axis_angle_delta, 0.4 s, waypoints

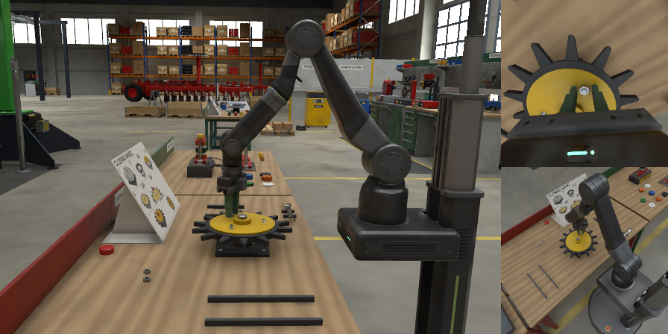R 524 -52 97, 0 0 -100, -48 -88 0, 28. Base. Camera 491 1293 510, -2 -98 -19, -100 2 1

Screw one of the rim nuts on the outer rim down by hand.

position: 0.1 0.0 0.0; gripper: 0.0
base: 0.0 0.0 0.0
